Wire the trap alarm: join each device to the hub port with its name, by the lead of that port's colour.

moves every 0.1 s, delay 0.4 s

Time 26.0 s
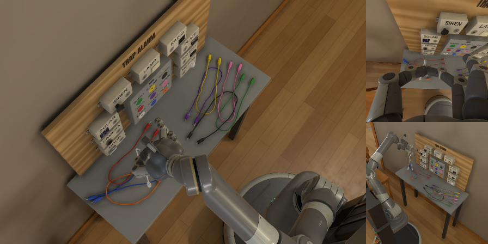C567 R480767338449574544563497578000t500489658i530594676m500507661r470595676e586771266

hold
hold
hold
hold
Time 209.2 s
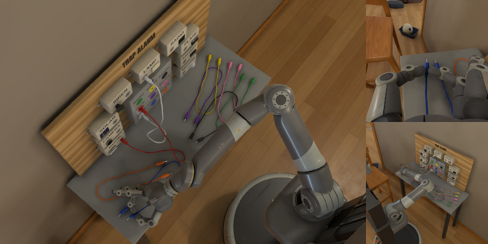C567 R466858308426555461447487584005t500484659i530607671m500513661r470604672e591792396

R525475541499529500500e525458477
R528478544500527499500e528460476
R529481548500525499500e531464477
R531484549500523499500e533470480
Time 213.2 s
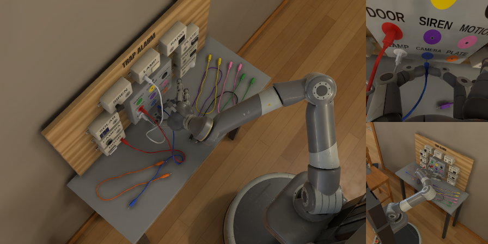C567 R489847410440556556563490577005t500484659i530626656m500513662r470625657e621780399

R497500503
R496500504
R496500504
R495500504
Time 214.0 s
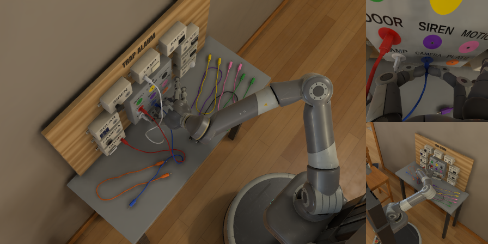C567 R486846412440556557563489577005t500484659i530626656m500513662r470625657e618780399

hold
hold
Rt500506497m500491496
R500501500t500501500m500499500r500501500
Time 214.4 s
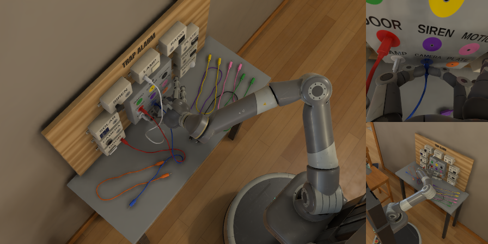C567 R485846413440556557563489577005t500484659i530626656m500513662r470625657e618781399

Rt500498500m500501500
Rt500497500m500503500
R500500499t500495500m500505500
R501500499t500492500m500509499e501502502
R503500497t500494499i500499501e503502502
R506501496501500501500t500497499m500504499
R508502494503499504500
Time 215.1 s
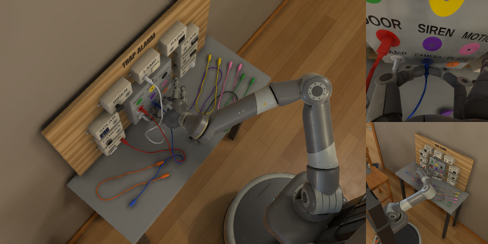C567 R485847413440556557563489577009t500482659i530626656m500514662r470625657e618781399

R509504494505498507500
R507507496507498509500
R504508497508498510500
R502506498505499507500
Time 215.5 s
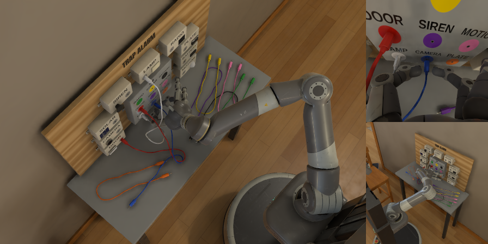C567 R487847412439554558563489577022t500477658i530625656m500522661r470625657e619781400

hold
hold
hold
hold
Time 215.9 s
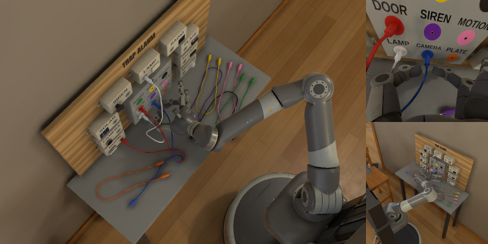C567 R490850410431540561562489578022t500477658i530625657m500521661r470625657e622785403

hold
R500499501t500506500m500495500
R500499501500499500500t500507500m500494500
R500499500
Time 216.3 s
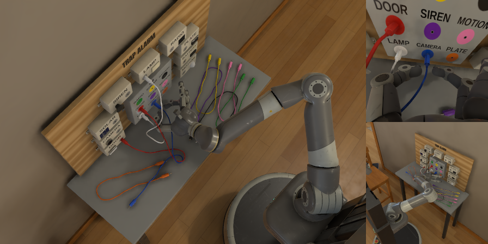C567 R490849410431539561563490577022t500477658i530625657m500521661r470625657e622786404

Rt500504499m500494499
Rt500503500m500494500
Rt500503500m500495500
Rt500504500m500495500
Rt500504500m500494500
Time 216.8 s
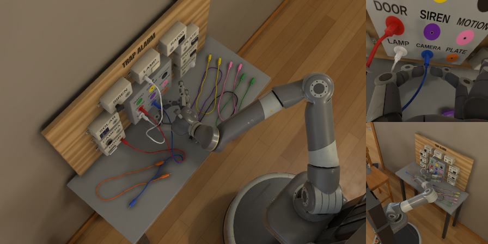C567 R490849410430539560562490578010t500483658i530625657m500516661r470625657e623786404

R498500502t500505499
R496500504t500505499m500497499
R494499505t500505496i500497503m500490494r500498502e496505502
R492498508t500510493i500493506m500482489r500495505
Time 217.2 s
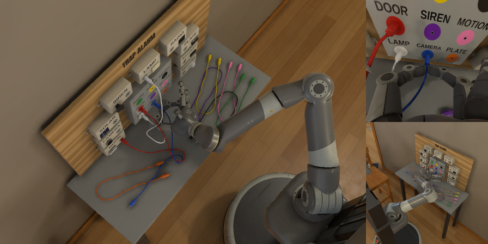C567 R489849410430539560562490578001t500486659i530625657m500510661r470625657e623786404

R491499509t500514490i500493506m500475483r500491507
R490499509i500492506r500492507
R491498508t500513492i500492506m500478485r500492506
R491496509i500492506m500480488r500492506
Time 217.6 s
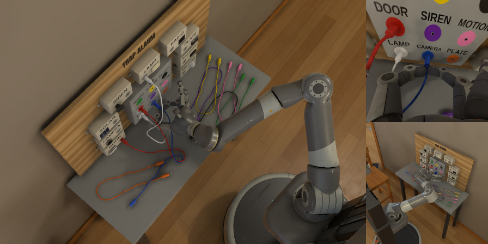C567 R488849410430539560562490578000t500487658i530624658m500510661r470624658e622787404

Rt500511495i500492505m500480489r500492505
R491495509i500492505r500492505
R493495508i500492505r500493504
R495495507i500492505r500493504
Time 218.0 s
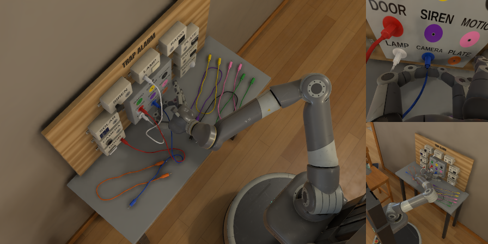C567 R487850412430540560561490578000t500489654i530614666m500506656r470614666e621788404

R497495504i500493504r500494503
R500495502r500495503
R500496502501501500500r500496502
Rt500512494i500498501r500496501
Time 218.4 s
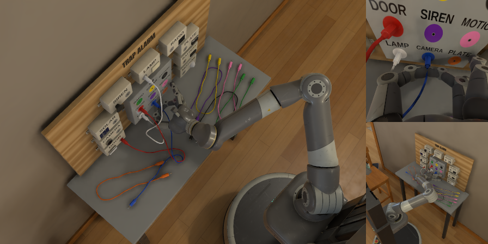C567 R487850412430539559561490579000t500489654i530604672m500506656r470604672e621788404

Rr500498501
R498496502r500497501
Ri500499500
hold
